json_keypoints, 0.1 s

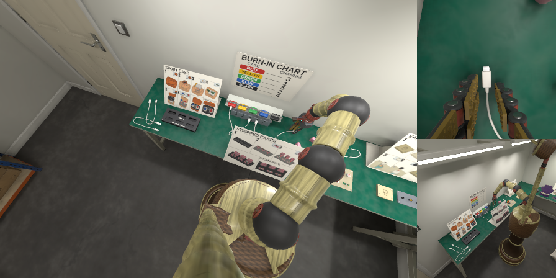R 704 -213 23, 0 0 -100, -94 -34 0, 23. Base. Camera 35 208 1094, 33 13 -93, 35 -94 0
{"arm": {"points": [704.2, -213.0, 143.1, 724.0, -205.4, 23.0, 683.7, -220.1, 23.1]}, "base": [0.0, 0.0, 0.000]}

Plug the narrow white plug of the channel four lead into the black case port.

{"arm": {"points": [703.7, -211.7, 136.9, 723.8, -204.3, 16.9, 683.5, -219.0, 17.0]}}
